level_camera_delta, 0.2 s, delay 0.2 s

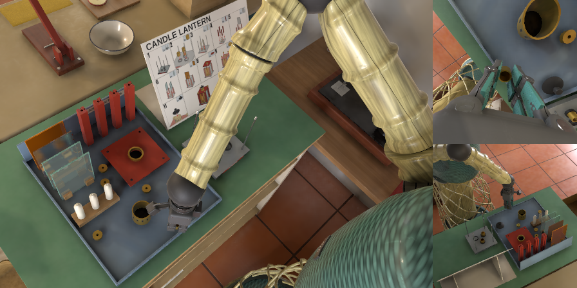R 61 987 343, 0 100 0, 8 0 100, 22. Base. Camera 1056, 14 85 51, 99 -17 0

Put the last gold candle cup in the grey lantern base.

R501467502500500500494 B500500500
